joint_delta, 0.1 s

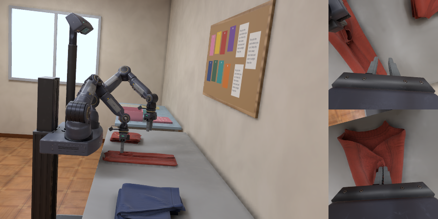R joints -85 86 -48 103 52 46 12, 310 63 35, 0 -21 -98, 0 98 -21, 2. L joints 18 43 35 97 130 -62 -169, 487 174 172, 0 0 -100, 49 87 0, 29. Torso joints 584. Base. Camera 371 -1739 642, 11 98 -16, 99 -9 10

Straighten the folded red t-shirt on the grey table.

R503497502508501494494498 B500500500
